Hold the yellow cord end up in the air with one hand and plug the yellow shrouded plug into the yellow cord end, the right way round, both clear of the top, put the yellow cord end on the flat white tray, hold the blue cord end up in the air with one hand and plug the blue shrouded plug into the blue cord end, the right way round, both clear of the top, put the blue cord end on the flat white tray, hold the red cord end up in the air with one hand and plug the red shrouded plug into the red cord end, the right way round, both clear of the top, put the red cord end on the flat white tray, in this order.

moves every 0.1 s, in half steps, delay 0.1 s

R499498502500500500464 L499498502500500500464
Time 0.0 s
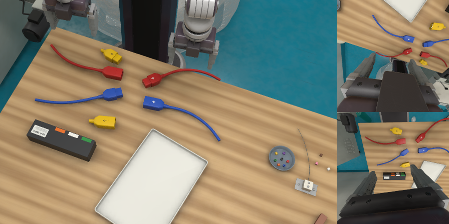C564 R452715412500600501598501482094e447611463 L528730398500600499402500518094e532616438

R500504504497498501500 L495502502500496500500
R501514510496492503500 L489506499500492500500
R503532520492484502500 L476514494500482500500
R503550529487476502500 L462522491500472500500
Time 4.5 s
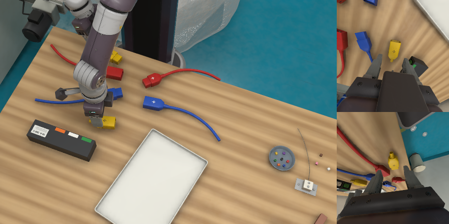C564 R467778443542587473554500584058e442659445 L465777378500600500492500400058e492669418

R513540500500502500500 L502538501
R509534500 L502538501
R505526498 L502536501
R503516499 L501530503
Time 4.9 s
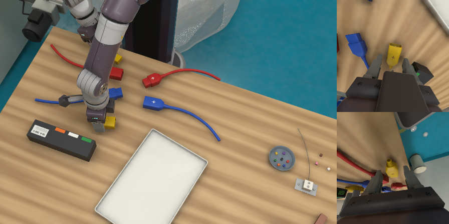C564 R469785442542587473555500584058e444668444 L465785378500600500492500400058e492677418

R502508501 L501522503
L502512501
R502498501500500500460 L502502501500500500460
R502496501500500500460 L501498503500500500460
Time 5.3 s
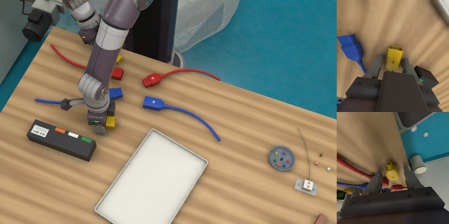C564 R469787442542587473555500584049e445669443 L465789378500600500492500400046e492681418

R500496500498500499460 L501496503500500500460
R499498502498500499490 L502496501500500500490
R501498503500500500490 L502498501500500500490
R502498501499500502490 L501498503500500500490
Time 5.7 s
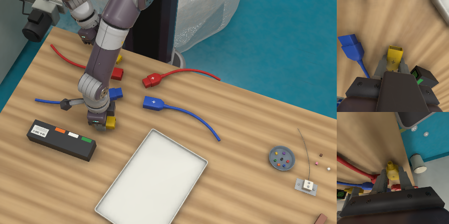C564 R469786442542586473555500584033e444669444 L465788378500600500492500400033e492681418

R502498501
R501498503500500500500
L502498501
hold
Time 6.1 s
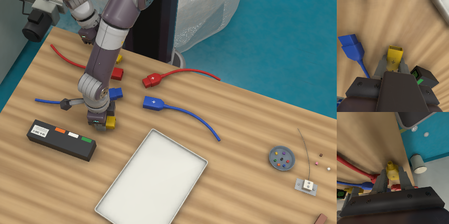C564 R469786442542586472555500584033e445668444 L465788378500600500492500400033e492681418

R502500501
hold
L501496503
L501486503
L502470501
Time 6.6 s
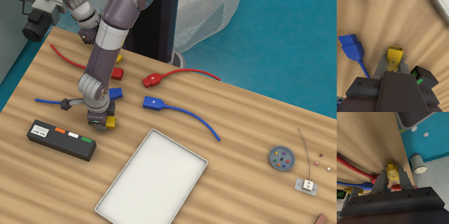C564 R469786442542586472555500584033e445669444 L465788378500600500492500400033e492680418

L502446501
L503426504500502500500
L508420507500504500500
L519428510501508498500
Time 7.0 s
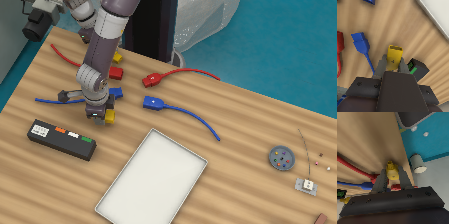C564 R469786442542586472555500584033e445669444 L466774378499600499491499400033e493666419

R501494503 L541448520501518494500
R501484503 L561468531502526492500
R502464501 L575484538503532490500
R504446497500498500500 L579490543504536488500
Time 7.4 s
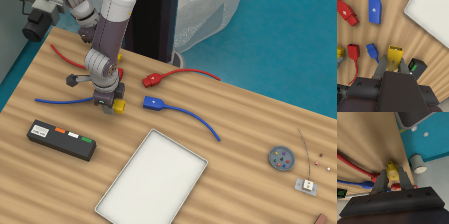C564 R469783442542586472555500584033e445665444 L477766384504600500474501404033e497653420

R510442490498490499500 L579490543504536488500
R517446477496482500500 L576488541506536489500
R524456463492474498500 L572488539507536490500
R529466454490466497500 L570486538507536490500
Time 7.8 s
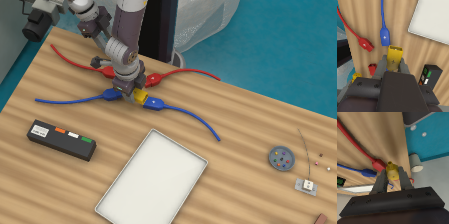C564 R472772437545585475544503590033e446653445 L493764393511599501449507414033e502646421

R531472451489464499500 L566484538507538490500
R531472451489464499500 L560484537509538491500
R531472451490464497500 L554482534509536491500
R531472451490464497500 L549480531511536492500
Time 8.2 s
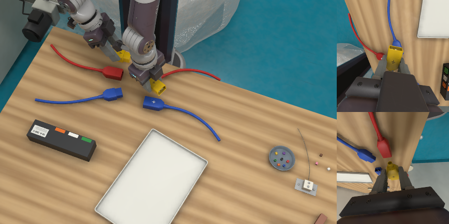C564 R478766426552583482518509598033e447648442 L506761400517598503428514432033e507640423

R531472451489464499500 L543480530510536494500
R528474452489464499500 L538478527510536494500
R528474452490464497500 L534478525509536496500
R530472453490464497500 L529480522509536496500
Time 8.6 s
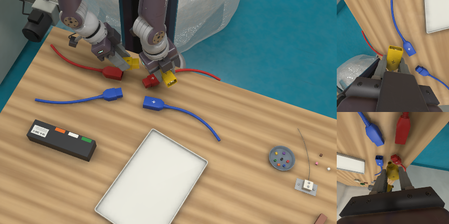C564 R485761415557582491491516598033e450646437 L514757406522598504413521455033e511635425

R530472453489464499500 L523480517509538496500
R530472453489464499500 L520480513508538498500
R528472452489464499500 L517480511506536497500
R528472452489464499500 L511482508505536496500
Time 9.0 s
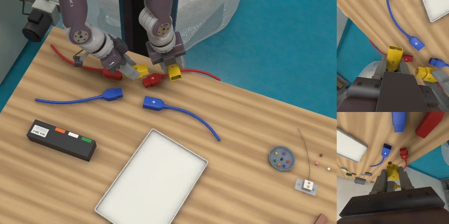C564 R491755404559581502465524591033e453645433 L519753408525597503405525482033e513631428

R527472453488464496500 L509484505505536496500
R527474453488464496500 L507484504504536497500
R527474453490466497500 L504486500502536496500
R529472454489466499500 L502488496500538496500
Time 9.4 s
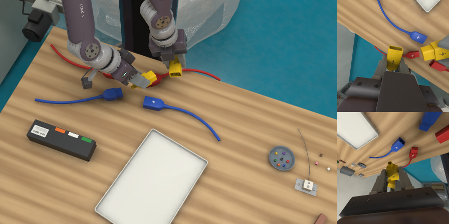C564 R497750394559580512442531576033e456649429 L520750409528596498404528510033e513629430

R526474455489466499500 L501488494498538495500
R525476459490468497500 L499490493498536495500
R518482471492476498500 L497492489497536494500
R510488481495486497500 L495492488496536495500
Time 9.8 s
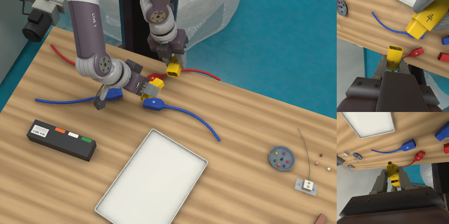C564 R502745384555581520427535558033e459655426 L520748406530595489412532536033e512628433

L497492489496534495500
L496494491494532494500
R501496503 L497496494496524495500
L497496496496514498500
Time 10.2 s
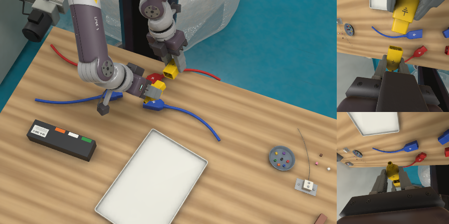C564 R503745383556580521426537556033e459657426 L519747404530593479424536554033e512627436

L498496499498508499500
hold
hold
L501500503
hold
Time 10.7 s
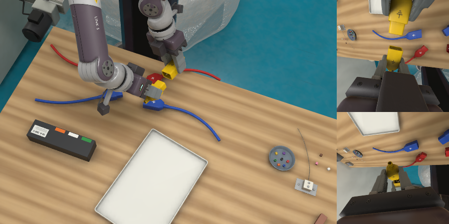C564 R503745383556580521426537556033e459656426 L519747403529593477426537556033e512627436

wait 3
L499498502
R496498503 L496498503
hold
hold
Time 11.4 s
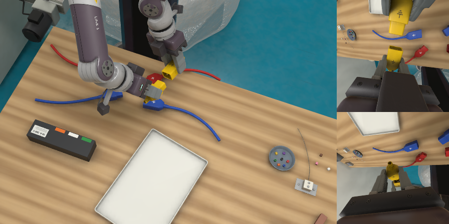C564 R503745383556580521426537556033e459656426 L519747403529593477426537556033e512627436

hold
L499498497
L495496493
L491496486497500501500
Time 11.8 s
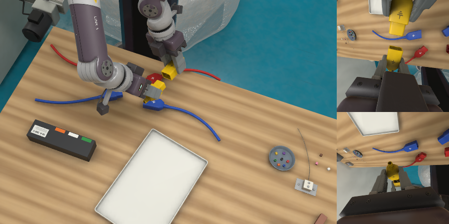C564 R503745383556580521426537556033e459656426 L519747402529593477426537556033e512628436

L492496482
L490494481497500501500
L489494483496500503500
L491496486497500501500
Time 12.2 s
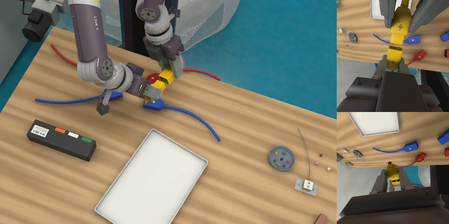C564 R503745383556580521426537556033e459656426 L517746398528593476425537555033e511628435

L491498491
L490498493
L493498492
L494498494
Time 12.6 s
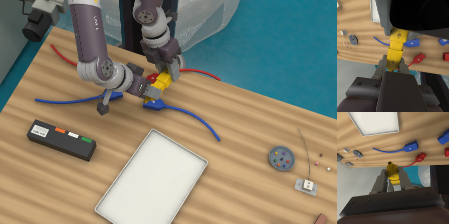C564 R502745383556580521426537556033e459656426 L515746396528593475425538555033e510628434

L495498497
hold
hold
hold
L495498497
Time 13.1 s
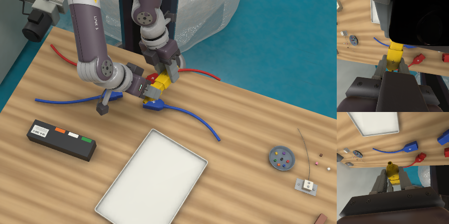C564 R502745383556581520426537556033e459656426 L515746395529593475425538555033e510629434

L491498491
L490498490
L489498487
R504498509503498499500 L485498485
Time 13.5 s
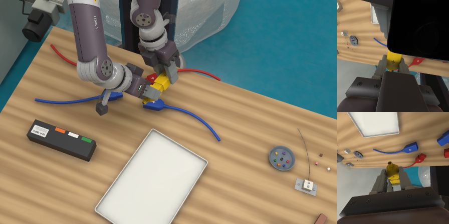C564 R502745382555581520426537556033e459656426 L513746393529593476425538555033e509629433

L487498486
L487498486
L486498483
R506498515505504496500 L485498485495496504500
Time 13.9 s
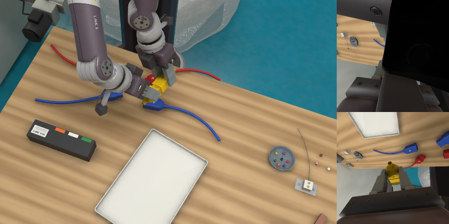C564 R501745382554582519426537556033e459656426 L512746392529593476425538555033e508630432

R507498517507506495500 L486498488495494504500
R509498516506494497500 L488496489497506501500
R513496514503486499500 L491494486500514500500
R510500515505496496500 L489496487496504503500
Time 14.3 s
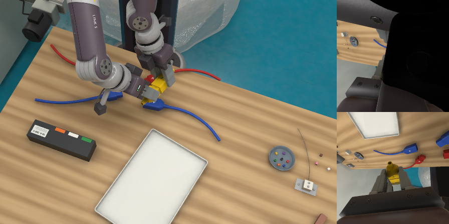C564 R501744382554582519425537555033e459656426 L512746391530593476427538556033e508630432

R507502517508508493500 L485498490493492505500
R509500516506500497500 L488498489496500503500
R513496514503486499500 L491494486500512500500
R513498514504490497500 L491496488499508502500
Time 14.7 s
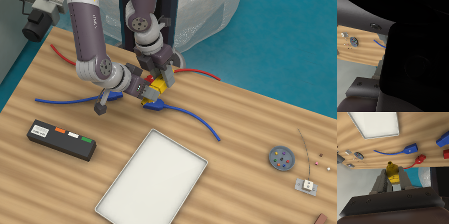C564 R501744382554582519424537554033e459656426 L512746391530592476427538556033e508630431

R508500515506502497500 L488498489495500504500
hold
hold
hold
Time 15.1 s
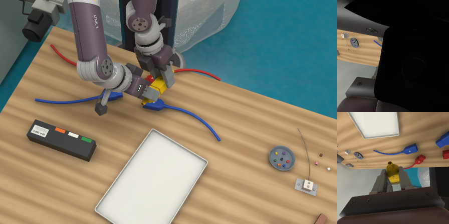C564 R501744382554582518425537556033e459656426 L511746391530592476426538555033e508630431

hold
R509500516507504495500 L490498490495496504500
R509500516508506493500 L487498491494492506500
R510498515505496496500 L488496489496504503500
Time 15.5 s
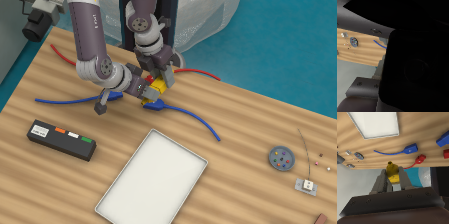C564 R501745382555582518427537557033e458655426 L511746391530593476424538553033e508630431

R511498513501486498500 L491496486500514500500
R510500515505496496500 L491496488498504504500
R508500515510510494500 L487498491494492506500
R508498515506500497500 L488496489496500503500
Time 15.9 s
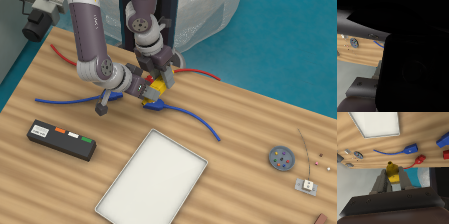C564 R501745382555582518426537557033e458655426 L511746390529593476425538555033e508630431

R510498515503488499500 L491496488500510500500
R512500516504492497500 L491498488499508502500
R509500516505500496500 L490498490496502503500
L487496491495500504500
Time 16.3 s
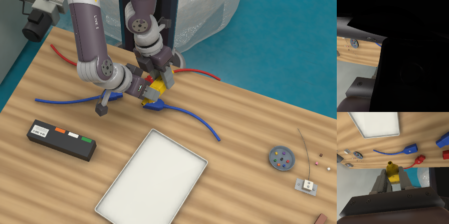C564 R501745382554582518425537555033e459656426 L511746390530593476426538556033e508630431

hold
hold
L490498490
R510500515507500495500 L490498490496500503500
R509500516507504495500 L488498489495496504500
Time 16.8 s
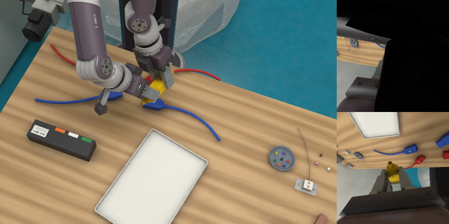C564 R501744382554582518425537555033e459656426 L511746390529593476426538555033e508630431

R509500516507506495500 L487498491493494505500
R512498516506496497500 L490496490496502503500
R513498514504488497500 L491494486500512500500
R510498515504492497500 L496496495499510502500
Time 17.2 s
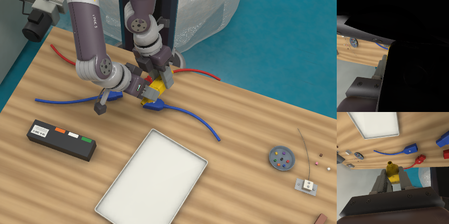C564 R501744382554582519425537555033e459656426 L511746390530593477425538555033e508630431

R509500516505500496500 L500500504496502503500
L505500512495500504500
L508500515
R502498505504500497500 L507498513
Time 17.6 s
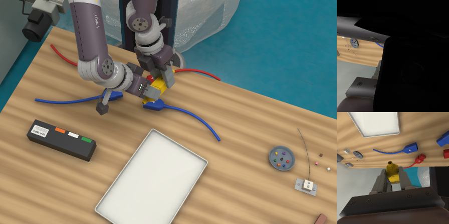C564 R502745383555581520425537555033e459656426 L512746391528593475426538555033e509630432

hold
hold
R496496498500502500523
hold
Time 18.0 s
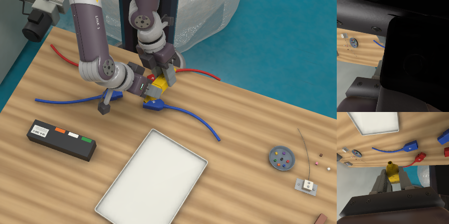C564 R503745384555581521425536556033e459656426 L512746392528593475426538555033e509630432

R496494498
R496496503
R493490501
R486480497
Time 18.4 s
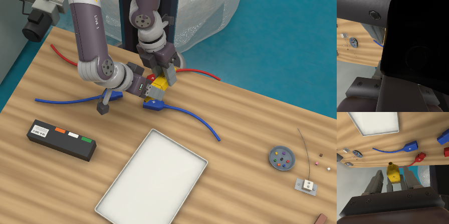C564 R502744383555581521426536556056e459655426 L513746392528593475425537555033e509629433

R477462492499500497500
R475448487496502495500
R488450480490506490500
R505458478484510483503
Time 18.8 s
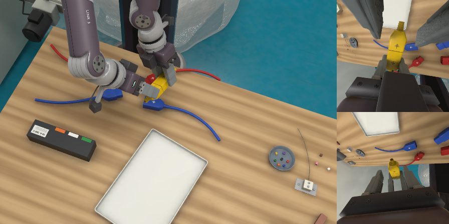C564 R498736380558580518428540556056e455650427 L513746392528593475425537555033e509629433

R517464473482512479500
R520468468476516480500
R515470463473520483500
R506470460473522487500
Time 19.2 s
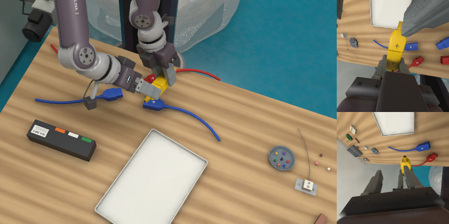C564 R502729373570572499440558556059e453645429 L513746392528593475425537555033e509629433

R496472457473524492500
R487476457472526496500
R478482456474526502500
R472486455474528506500 L499498502
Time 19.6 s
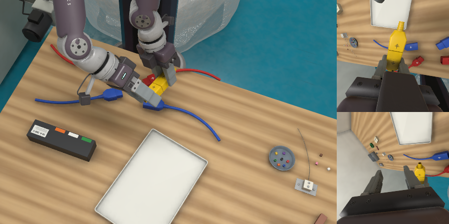C564 R500724363570566473453572552059e452641433 L513746392528593475425537555033e509629433

R466492459476528510500
R456498463481528515500 L499500497500498500500
R449506468485528519500 L500510484503494504500
R445514472488528523500 L498524465504488509500
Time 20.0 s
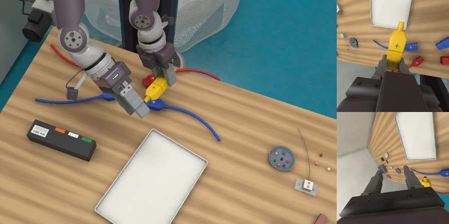C564 R492723354557565449457576549059e452639436 L513747392528593476425537554033e509631431

R442522480490526527500 L496538444508480515500
R440530488495526529500 L495548425509476521500
R440538497500524530500 L496552416508474523500
R441546509504522530500 L496552416508474523500
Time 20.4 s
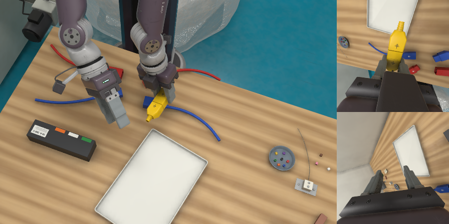C564 R479728350533570437452570553059e453641438 L512756378520597486413524544033e513642417

R446554523512522529500 L496552416508474523500
R455562537518520526500 L495554417508474523500
R467572553524518522500 L494556431507478520500
R477576563529516518500 L496554448504484514500
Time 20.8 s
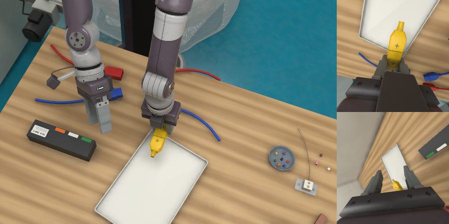C564 R468741355509581442449554567059e455644436 L511768360506600497404507527033e519662407

R489576576533514511500 L497550471501490507500
R499576586534514505500 L499542490
R505574591533514502500 L500524500
R508570595534514500500 L499508502499500502500
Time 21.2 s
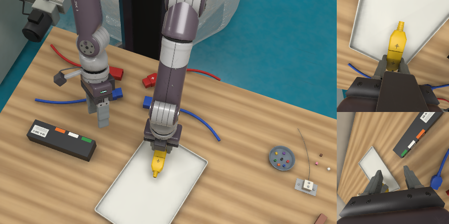C564 R466757371498593462454533582059e460645430 L511779354501600498402502521033e520674405

R511562597534516496500 L498502504
R511556597532518495500
R511546593531518494500
R512536586529518493500
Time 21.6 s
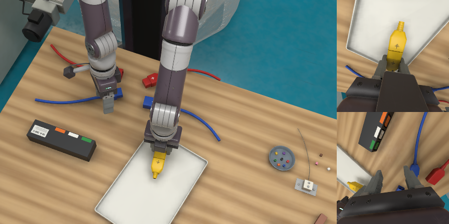C564 R469770391497599486465512593059e463650428 L511780354500600498402501521033e520675405

R510524565520512493500
R506512540513508493500
R503504520
hold
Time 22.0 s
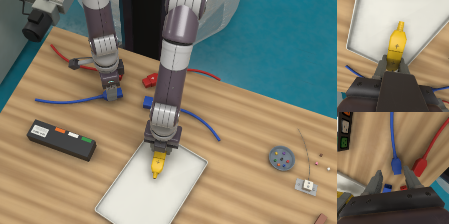C564 R470775402500600499474501597059e464651427 L511780354500600498402501521033e520675405

hold
hold
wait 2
R499498502502500501500
hold
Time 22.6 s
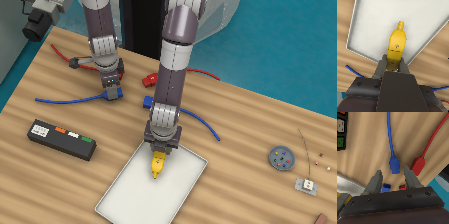C564 R471775403501600500474500597059e464652427 L511780354500600498402501521033e520675405

R499500502500500500500
hold
R498498504 L501498503
L502504501501500498500
